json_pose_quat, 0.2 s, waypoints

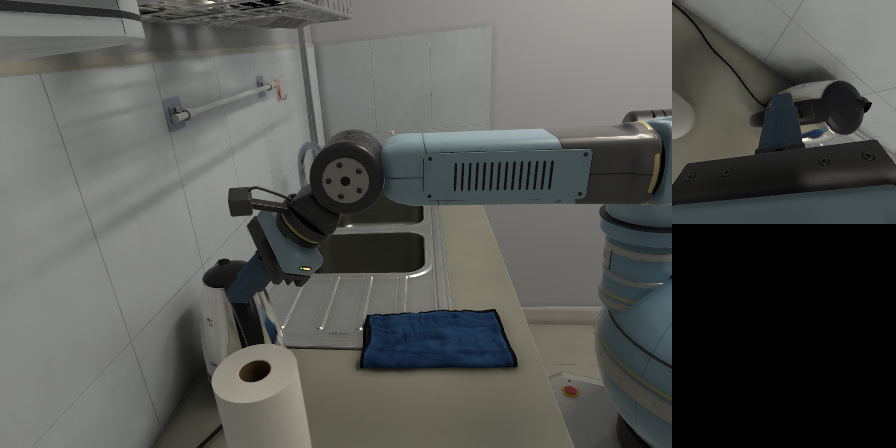R 673 739 216, 67 25 -70, 71 -49 50, 0. Camera 293 1105 503, 48 -79 -37, -87 -48 -11
{"arm": {"position": [0.673, 0.739, 0.216], "rotation": [0.081, 0.775, 0.499, 0.380], "gripper": 0.000}}

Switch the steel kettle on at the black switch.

{"arm": {"position": [0.672, 0.739, 0.219], "rotation": [0.080, 0.776, 0.499, 0.378]}}
